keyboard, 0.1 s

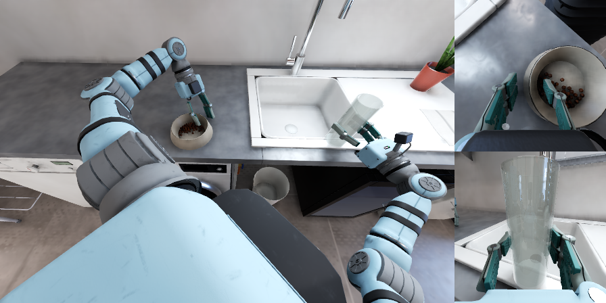R 385 377 354, -33 6 94, 95 0 33, 63. L -93 440 453, 31 89 -33, -73 0 -68, 50. Camera 1375, 0 83 55, 100 0 0

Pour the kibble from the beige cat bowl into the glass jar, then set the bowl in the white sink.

R> x10 L> x40
